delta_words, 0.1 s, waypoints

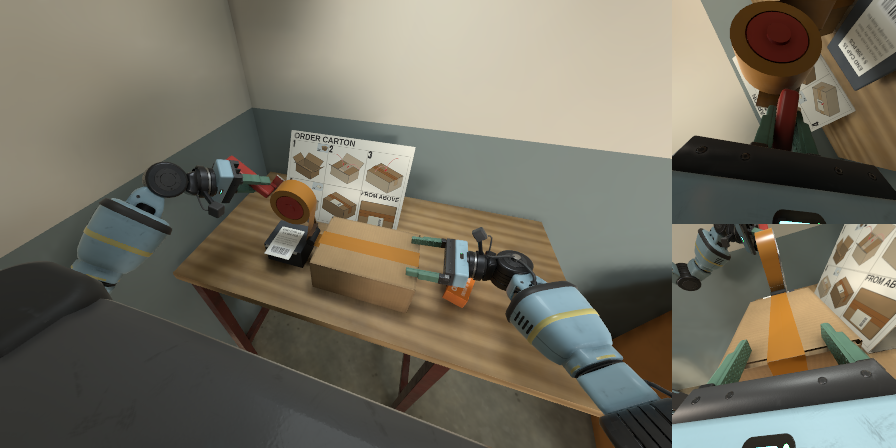R 198 485 391, -93 15 34, 34 0 94, 98. L -189 359 522, 74 41 54, -58 80 18, 22. Base. Camera 611, 0 69 72, 100 0 0

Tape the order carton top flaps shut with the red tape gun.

R right 1 down 8 near 1 tipnear 1 tipright 1 L left 14 down 27 away 5 tipnear 2 tipright 7 close 10 B500500500
